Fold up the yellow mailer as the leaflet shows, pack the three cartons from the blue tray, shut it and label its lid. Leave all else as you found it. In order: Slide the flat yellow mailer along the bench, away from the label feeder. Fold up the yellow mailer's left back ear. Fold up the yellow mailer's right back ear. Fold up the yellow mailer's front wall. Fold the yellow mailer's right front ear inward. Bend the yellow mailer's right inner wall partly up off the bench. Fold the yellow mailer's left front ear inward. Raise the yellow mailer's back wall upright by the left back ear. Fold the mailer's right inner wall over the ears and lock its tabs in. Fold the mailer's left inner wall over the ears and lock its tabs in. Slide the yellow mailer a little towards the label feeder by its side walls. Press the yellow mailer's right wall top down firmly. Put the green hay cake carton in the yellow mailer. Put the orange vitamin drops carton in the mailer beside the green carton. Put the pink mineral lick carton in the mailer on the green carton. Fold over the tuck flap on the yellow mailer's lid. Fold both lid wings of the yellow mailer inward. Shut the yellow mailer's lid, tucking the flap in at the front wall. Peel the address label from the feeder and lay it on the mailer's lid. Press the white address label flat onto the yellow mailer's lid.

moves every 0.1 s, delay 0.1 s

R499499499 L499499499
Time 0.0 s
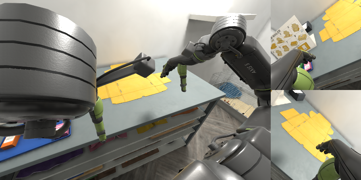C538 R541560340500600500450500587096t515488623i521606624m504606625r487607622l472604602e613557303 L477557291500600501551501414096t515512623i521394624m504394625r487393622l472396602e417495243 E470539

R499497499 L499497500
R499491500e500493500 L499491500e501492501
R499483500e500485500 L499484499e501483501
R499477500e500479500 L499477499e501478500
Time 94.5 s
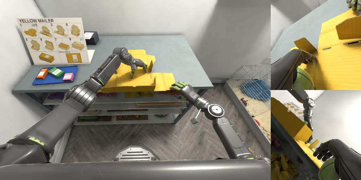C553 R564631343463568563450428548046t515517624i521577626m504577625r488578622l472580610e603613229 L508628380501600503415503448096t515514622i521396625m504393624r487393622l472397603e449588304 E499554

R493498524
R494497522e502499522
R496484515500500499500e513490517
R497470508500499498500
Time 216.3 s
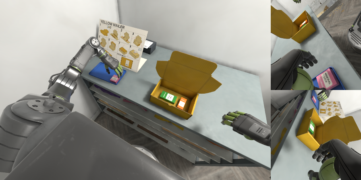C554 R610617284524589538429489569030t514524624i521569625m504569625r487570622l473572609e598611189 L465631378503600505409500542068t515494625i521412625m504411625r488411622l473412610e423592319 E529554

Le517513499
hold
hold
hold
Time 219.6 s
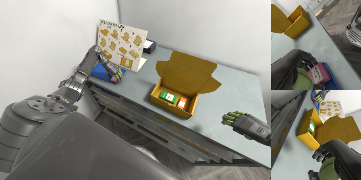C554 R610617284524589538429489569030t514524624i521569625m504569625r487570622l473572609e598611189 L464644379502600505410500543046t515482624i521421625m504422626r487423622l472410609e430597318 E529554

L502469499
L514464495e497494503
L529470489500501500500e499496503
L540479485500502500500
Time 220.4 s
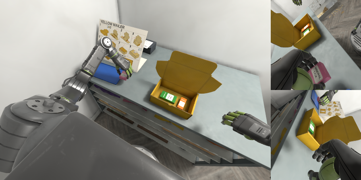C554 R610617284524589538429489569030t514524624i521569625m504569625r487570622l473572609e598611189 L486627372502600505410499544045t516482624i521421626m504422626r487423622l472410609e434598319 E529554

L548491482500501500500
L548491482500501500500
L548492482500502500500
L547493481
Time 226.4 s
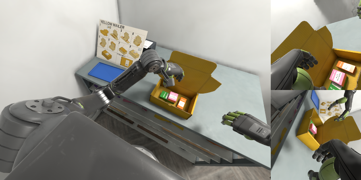C554 R610617284524589538429489569030t514524624i521569625m504569625r487570622l473572609e598611190 L551602336519598508411521460062t515491624i521415626m504415626r487415622l472412609e461608314 E529554

hold
E498500
E481501
E452503
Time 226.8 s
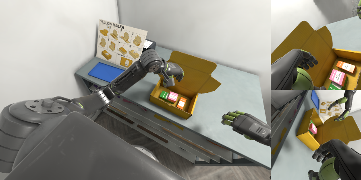C554 R609617285524589538428489569030t514524624i521569625m504569625r487570622l473572609e598611190 L550603337518598508411520460062t515491624i521415626m504415626r487415622l472412609e461608313 E529554

E421506
E404507
E408507
E433505
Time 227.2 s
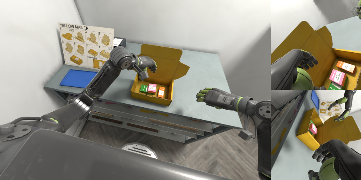C555 R586617317510589544410489542030t514524624i521569625m504569625r487570622l473572609e606611223 L513602347515598514428520433062t515491624i521415626m504415626r487415622l472412609e436608296 E510556

hold
hold
hold
hold
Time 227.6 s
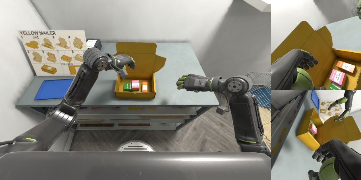C556 R570616330502589545404489526030t514524624i521569625m504569625r487570622l473572609e606611242 L493602347512598516441520422062t515491624i521415626m504415626r487415622l472412609e426607284 E500556

hold
hold
R496499500501499499500 L500496500500498500500t500499500i500501500m500501500r500501500l500501500
R478502506502496498500e491506512 L501480506499491500500t500488500i500512500m500512500r500512500l500512500
R460506512503493496500e483509522 L503463511498483501500
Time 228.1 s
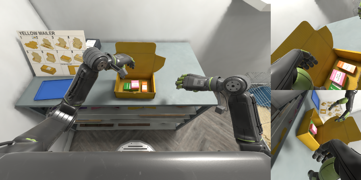C556 R568617331502589546403490524030t514524624i521569625m504569625r487570622l473572609e605611242 L492600348511598516444520420061t515491624i521416626m504415626r487415622l473413609e426607284 E500556

R452507515504492495500e480509526 L504455515498480501500t500488500i500512500m500512500r500512500l500510500e518466538
R451507515505492495500e479508526 L504454515498479501500t500496500e507453541
R451507514505491496500e477507526 L503455513498479501500t500498500i500504500m500504500r500504500l500504500e504446538
R454508513504492496500e476506524 L502456514498480501500t500497500e506442533
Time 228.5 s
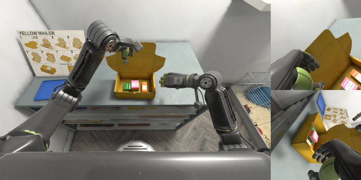C556 R547621338503586551401496512030t514524624i521569625m504569625r487570622l473572609e597614253 L494581354505599516471516406035t515479624i521429626m504428626r487428622l472425610e433593299 E500556

R465514509503494497500e479506514 L503462522497482501500t500499500i500502500e508443527
R478521505502496498500 L503471529495485501500t500495499i500504499m500503499e509447520
R489526502 L502486533494491501500t500498500i500501500m500501500e505459512
R497526500501499500500 L502502533494497500500i500499500e501472506
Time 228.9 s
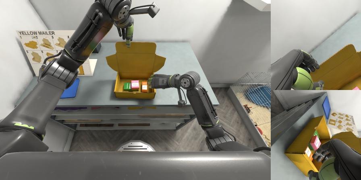C556 R534629342502584554400500504030t514524624i521569625m504569625r487570622l473572609e588617259 L495567365500600510495510401029t515476624i521432625m504431625r487430622l472428609e436568311 E500556

R499516499 L500515525495500500500m500499500e497486502
L499522512496500499500i500499500e495496500
R499499498 L499526504497500499500
L499524500498501500500
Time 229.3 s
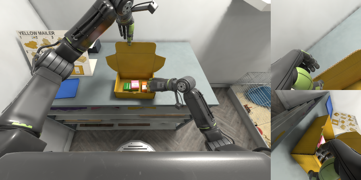C556 R533635342502584555400500503030t514524624i521569625m504569625r487570622l473572609e587619256 L496574374500600502497502400030t515475624i521431625m504431625r487430622l472428609e436560313 E500556

L499515498498501500500
L500504498
hold
hold
hold
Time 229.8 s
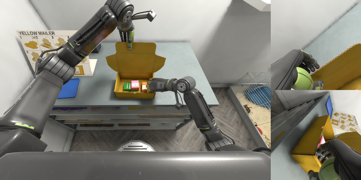C556 R534635342502584555400500503030t514524624i521569625m504569625r487570622l473572609e587619256 L496580374500600499496499400030t515475624i521431625m504431625r487430622l472428609e435564312 E500556

hold
R499499500
R499498500
R499498500
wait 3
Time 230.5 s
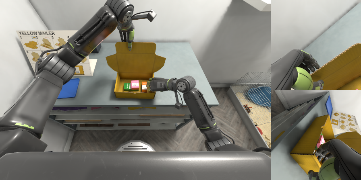C556 R534634343502584555400500503030t514524624i521569625m504569625r487570622l473572609e587619256 L496580374500600499496499400030t515475624i521431625m504431625r487430622l472428609e435564312 E500556

Le507509499
Le514520497
L499499499e518521497
Le519520496
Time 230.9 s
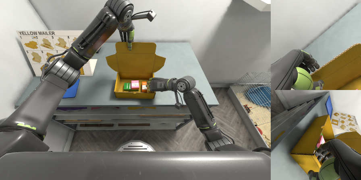C556 R533635343502584555400500503030t514524624i521569625m504569625r487570622l473572609e587618256 L496580374500600499496499400030t515475624i521431625m504431625r487430622l472428609e438568311 E500556

Le521520495
Le521517495
hold
hold
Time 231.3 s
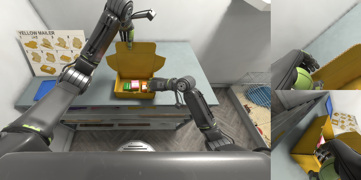C556 R533634343502584555400500503030t514524624i521569625m504569625r487570622l473572609e587619256 L496579374500600499496499400030t515475624i521431625m504431625r487430622l472428609e447576309 E500556

hold
Rt501505500i500496500m500495500r500495500l500495500 L499499499501499500500t500495500i500505500m500505500r500505500l500505500
L499499499
Rm500495500r500495500l500495500 Lt500495500i500505500m500505500r500506500l500505500
Rt500504500i500496500m500495500r500495500l500495500 Lt500495500i500506500m500505500r500506500l500506500
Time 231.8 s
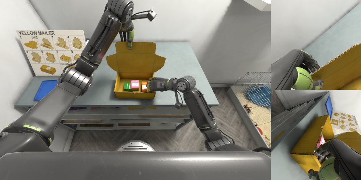C556 R533634343502584555400500503024t515527624i521567625m504566625r487567622l473568609e587619256 L496580374500600500497500400023t515472624i521434626m504434625r487433622l472431609e448577309 E500556

Rt500504500i500496500m500495500r500495500l500495500 Lt500496500i500505500m500505500r500506500l500506500
Ri500496500m500495500r500495500 Lt500496500i500506500m500505500r500506500l500506500
Rt500504500i500496500m500495500r500495500l500496500 Lt500496500i500506500m500505500r500506500l500506500
Rt500504500i500496500m500495500r500495500l500496500 Lt500496500i500506500m500505500r500506500l500506500
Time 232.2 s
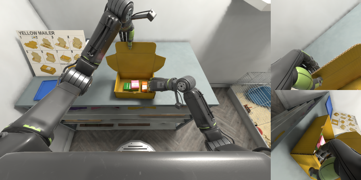C556 R533634343502584555400500503014t515532624i521562625m504560625r487561622l473563609e587619256 L496580374500600500497500400012t515467624i521440626m504440625r487440622l472438609e447576309 E500556

Ri500496500m500494499r500495500l500496500 Lt500495500i500506500m500505500r500506500l500506500
Rt500504500i500496500m500500499r500495500l500495500 Lt500495500i500506500m500505500r500505500l501505500
Rt500499500i500496500r500494500l500495500 Lt500495500m500505500
Ri500495500r500499500l500495500 Lt500496499i500503499m500501500r500505499l500505500
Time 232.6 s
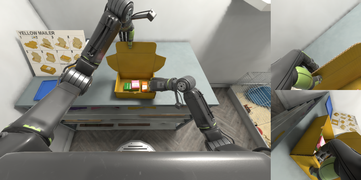C556 R533634343502584555400500503008t515534625i521558625m504556626r487556622l472559609e587619256 L496580374500600500497500400003t515463625i521446626m504445625r487447622l472444610e447576309 E500556

Rt500502499i500498500r501498499 Lt501489496i499506497m500501499r501503499
Rt501511498i500498499m500498500r501497499l500499500 Lt502481492i499509495m501503497r501504498
Rt501518494i499494497m500496499r501497499 Lt502478491i499508496
Rt502523492i499491496m500495498r500496498 Lt502477491i499510496m500505498l501502499
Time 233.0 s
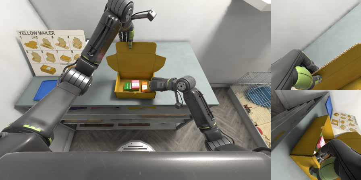C556 R533634343502584555400500503008t515534625i521556626m504557625r487555622l472553609e587619256 L496579374500600500497500400000t516463625i521449626m504448625r487449622l472449610e448576309 E500556

Rt502521492r501495498 Li499511496
Ri499490496m500495498l500499500 L499499499500500500500t502479492
Rr501495498 L499499499
hold
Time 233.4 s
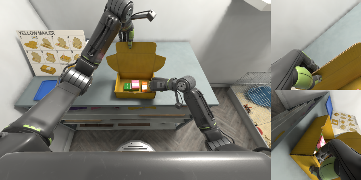C556 R534634343502584555400500503005t515536624i520555625m504556625r488555622l472553609e587618256 L496580374499600499496499400000t516462625i522449626m504449624r487449622l472450609e447576309 E500556

hold
L499499498508500500500e490506497
L499500498516500499500e477510495
L498501498518499499500
L498503497518499499500
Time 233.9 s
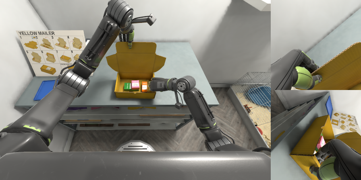C556 R533634343502584555400500503005t515536624i520555625m504556625r487555622l472553609e587618256 L496580374500599511496511401000t515462625i522449626m504449624r487449622l472449610e442579308 E500556

L498505496519499499500
L498506495518499499500
L497508493518499499500e483519485
L497510492518499499500m501503498r500503499l502505498e483520484
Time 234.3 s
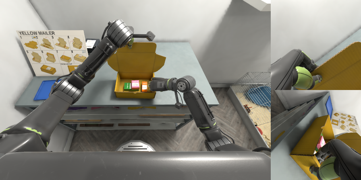C556 R533634343502584555400500503005t515536624i520555625m504556625r487555622l472553609e587619257 L496580374501592538496539408000t516462625i522449626m504449625r487449622l472447610e436587304 E500556

L497512492518499499500e485522482
L497515492518498499500e487523480
L498516492518498499500e488522479
L498517493517499499500
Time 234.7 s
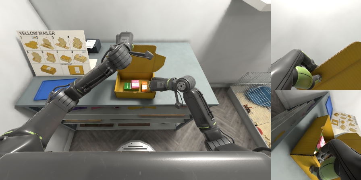C556 R533634343502584555400500503005t515536624i520555625m504556625r487555622l472553609e587619257 L495581371502577563496563423000t516461624i522449626m504448624r487448622l472447610e429595297 E500556

L497517494517499499500
L497517495518499498500
L497517495518499498500i498513495m500505498r501504498l501502499e494516480
L498516496518499499500e496513483
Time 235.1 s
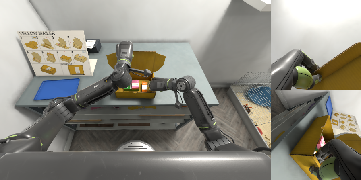C556 R533634343502584555400500503005t515536624i520555625m504556625r487555622l472553609e587619257 L495585369503557582497582443000t516461624i522448626m504448624r487448622l472449609e424603288 E500556

L497516497518499499500e498512485
L497517498517499499500e500511488
L497517500517499499500e503508491
L497517501518499499500e505505495
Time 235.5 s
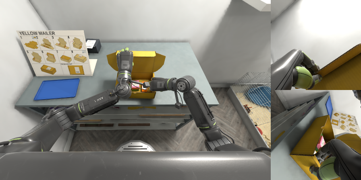C556 R533634343502584555400500503005t515536624i520555625m504556625r487555622l472553609e587619257 L495589367503532595498595468000t516461624i522448626m504448625r487449622l473450609e423608282 E500556

L497517501518499499500
L498516502516499499500
L498512502509500500500
L498507501502500500500
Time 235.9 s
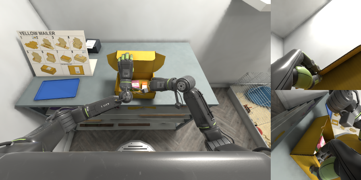C556 R533634343502584555400500503005t515536624i520555625m504556625r487555622l472553609e587619257 L495594368503505600500600495000t516461625i522448626m504448625r487448622l473451609e426609282 E500556

hold
hold
Rt501510497i500495498m500497499r500498499 Lt500489497i498507498m500503499r501502499
Rt500499500i500499500m500499500r500499500 Lt500501500i500499500m500501500r500501500
Rt500498500i500502500m500502500r500502500l500502500 Lt500502500i500498500m500498500r500498500l500498500
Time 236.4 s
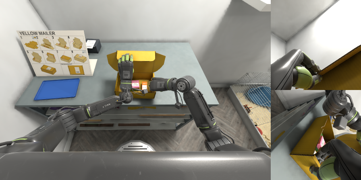C556 R533634343502584555400500503005t515536624i520556625m504556625r487555622l472553609e587619257 L495594368504502600500600499000t516461625i522448626m504447625r487448622l473451608e427609282 E500556

Rt500496500i500504500m500504500r500504500l500505500 Lt500504500i501496501m500496500r500496500l500495500
Rt500491500i500512500m500508500r500512500l500516500 Lt500509499i501486499m500488500r499488499l499487501
Rt500482500i500519500m500513500r501515499l500522500 Lt500521499i500476498m500476499r501480499l499480501
Rt500486500i500515500m500513500r501511499 Lt499517500i500477496m501476499r500482500l499481501
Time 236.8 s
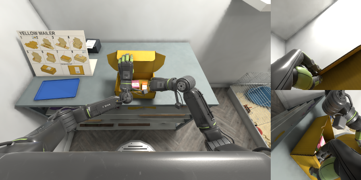C556 R534634343502584555400500503014t515531624i520560625m503560625r487560622l472558609e587619257 L495595368504503600500600497009t516466625i523442628m504442625r487443622l473446609e427609281 E500556

Rt500492500m500512500r500509499l501511500 L498500500t499511500i498481495r501489499l499487500
Ri501502500r500506500 Li498496499m500498500r501493500l500492500
Li499503502m500505501r500498500l500492499
Li500506503r500499500l501493499
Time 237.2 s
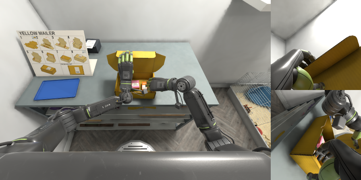C556 R533634343502584555400500503042t515518625i520575625m503575625r488574621l472577609e587619257 L495596368503503600499600497048t515482624i521418623m505419625r487424621l472424610e427610281 E500556

Rm501500500 Lr500501500
Li500503500l500501500
Lm500502499r500502500l500504500
Lm499503499
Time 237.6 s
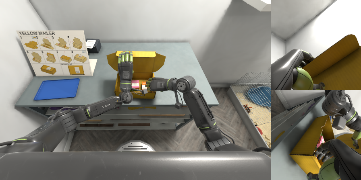C556 R533634343502584555400500503042t515518625i521575625m504576625r488576622l473578609e587619257 L495596368503503600500600497044t515482624i521423626m504423626r488423622l473419609e427610281 E500556

Li500503499r500502500
Lr500502500
L499499489r500502500
L498499470499500500500
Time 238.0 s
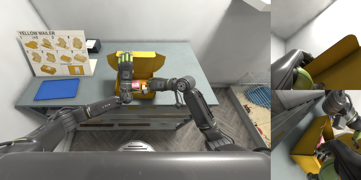C556 R533634343502584555400500503042t515518625i521575625m504576625r488576622l473578609e587619257 L495596368503503600500600497043t515482624i521424625m504424625r487424622l473422609e427609281 E500556

L494498464492498502500
L488496474481496504500e482505482
L484495485474494506500i499502500m501502500r500499500e484501488
L485496490473494506500i499502501r500499500e491499495
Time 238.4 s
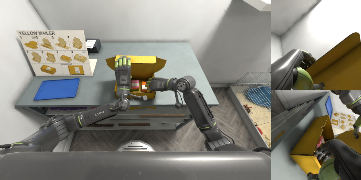C556 R533634343502584555400500503042t515518625i521575625m504576625r488576622l473578609e587619257 L492595356500518598497598482042t515482624i521425625m503425625r488425622l473422609e420612274 E500556

L485496492472495506500m501501500e497497502
L485497494471495507500e502496509
L485498494471494507500e508494515
L485499494471494507500e513492520
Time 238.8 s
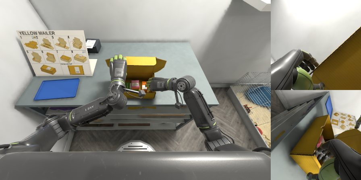C556 R533634343502584555400500503042t515518625i521575625m504576625r488576622l473578609e587619257 L484595352487561578491578438043t515482624i521424626m505425625r487424622l473422609e418611274 E500556

L485500494471494507500i500503499m499500500e516490523
L485500495471494507500i500504499m499499500
L484500495472497507500i500505499
L481501496472501508500i500505499m500499500
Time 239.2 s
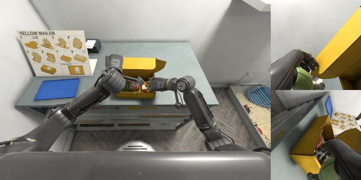C556 R533635343502584555400500503042t515518625i521575625m504576625r488576622l473578609e587619257 L477596349474586545491544411043t515482624i521424625m504425625r487424622l473422609e425607284 E500556

L479501498477509507500
L478500501486519505500
L478498502493526503500i500498500
L480497502496529501500i500497501
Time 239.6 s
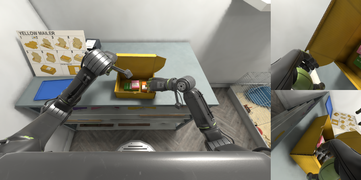C556 R533635343502584555400500503042t515518625i521575625m504576625r488576622l473578609e587619256 L468596347471593524469515406041t515482624i521428625m504425625r487424622l473422609e422602288 E500556

R499492498 L482497503497530500500
R499479497 L482499504498530500500
R502471498500499500500 L481499504498530500500
R506470500500497500500 L481498504497529500500
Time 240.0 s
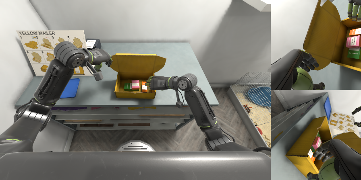C556 R533630342502584555400500503042t515518625i521575625m504576625r488576622l473578609e588618258 L462596350481593530435511425042t515482624i521425626m504425625r487424622l473422609e406598281 E500556

R513473504501494500500 L481498504497529500500
R521479507501490500500 L482498504498529500500
R526484509500488500500e515486514 L482497504498530500500
R528486510500487500500 L482498504498530500500
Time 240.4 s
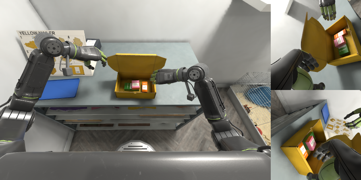C556 R540618345495583555400500491042t515518625i521575625m504576625r488576622l473578609e594613264 L452596352496595532407508465042t515482624i521425626m504425625r487424622l473422609e396591278 E500556

R528487511501487500500 L482498505498530500500
R528487511501487500500 L482498505498530500500
R527487510501487500500 L483499505498530501500
R527487510501487500500 L484500506499529501500
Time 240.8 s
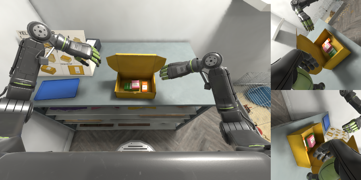C556 R552612349484583554404500471042t515518625i521575625m504576625r488576622l473578609e600606270 L444595354510596527401507510042t515482624i521425626m504425625r487424622l473422609e396585283 E500556

R526488512501487500500 L490503508502526499500e510483520
R522489513501487500500 L499508512508522496500e510489515
R513493515501486501500 L504512515512519494500e513497512
R504497517502485502500 L508515517513518493500e517500513
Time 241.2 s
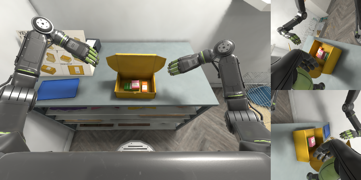C556 R562607355472581551412500452042t515518625i521575625m504576625r488576622l473578609e603598278 L442598359524593527412509547042t515482624i521425626m504425625r487424622l473422609e401579291 E500556

R498500520503485503500 L509516518513517492500e518499514
R495501521503485503500 L509516518514517492500
R494502521503484503500 L508516518514517492500
R494502521503484504500 L509515518514517492500
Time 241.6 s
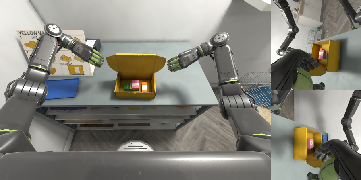C556 R560608364456578546426498433042t515518625i521575625m504576625r488576622l473578609e597591289 L447605368543583536429507570042t515482624i521425626m504425625r487424622l473422609e408578297 E500556

R495501516503488503500 L507511513511513494500
L503505504506506497500
L501500499
hold
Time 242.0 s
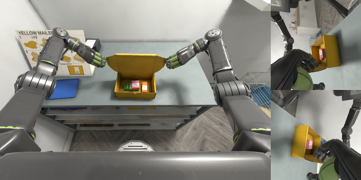C556 R558608369447574541436497423042t515518625i521575625m504576625r488576622l473578609e591582298 L449609372555574538441502581042t515482624i521425626m504425625r487424622l473422609e416574302 E500556

hold
hold
hold
R500500499
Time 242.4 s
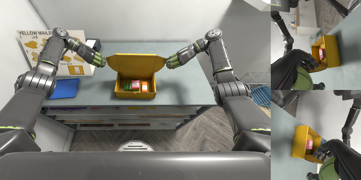C556 R558608369448574542436498423042t515518625i521575625m504576625r488576622l473578609e591583298 L449609373555574538441502581042t515482624i521425626m504425625r487424622l473422609e416574303 E500556

L501499498
hold
hold
hold
R487499498501500500500 L513499496501500500500
